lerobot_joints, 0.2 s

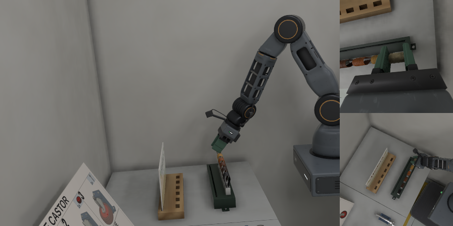R joints 19 19 135 125 17 34, 474 -94 121, 61 4 -79, 8 -100 1, 30. Torso joints 559. Camera 451 1373 602, 13 -97 -22, -99 -11 -10
{"j1.pos": 18.9, "j2.pos": 19.2, "j3.pos": 135.0, "j4.pos": 124.9, "j5.pos": 17.0, "j6.pos": 34.4, "grip.pos": 32, "t1.pos": 559.3}

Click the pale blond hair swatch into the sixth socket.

{"j1.pos": 18.9, "j2.pos": 20.8, "j3.pos": 134.4, "j4.pos": 125.2, "j5.pos": 17.4, "j6.pos": 33.5, "grip.pos": 0, "t1.pos": 559.3}
